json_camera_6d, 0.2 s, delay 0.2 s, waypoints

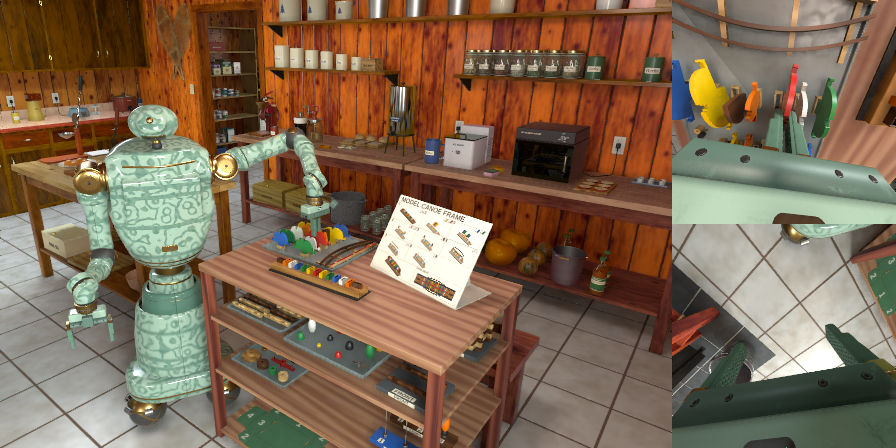R -835 400 1694, -1 94 34, 92 -13 37, 110. L -80 35 1923, 0 94 34, -70 24 -67, 6. Base. Camera 1569, 0 -94 -34
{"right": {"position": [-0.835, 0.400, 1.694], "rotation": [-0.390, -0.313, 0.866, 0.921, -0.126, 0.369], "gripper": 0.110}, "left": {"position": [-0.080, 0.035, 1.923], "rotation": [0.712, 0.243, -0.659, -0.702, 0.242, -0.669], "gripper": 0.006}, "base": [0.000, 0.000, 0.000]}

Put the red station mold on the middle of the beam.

{"right": {"position": [-0.835, 0.399, 1.695], "rotation": [-0.390, -0.312, 0.866, 0.921, -0.128, 0.369], "gripper": 0.110}, "left": {"position": [-0.079, -0.004, 1.906], "rotation": [0.711, 0.250, -0.658, -0.704, 0.236, -0.670], "gripper": 0.000}, "base": [0.000, 0.000, 0.000]}
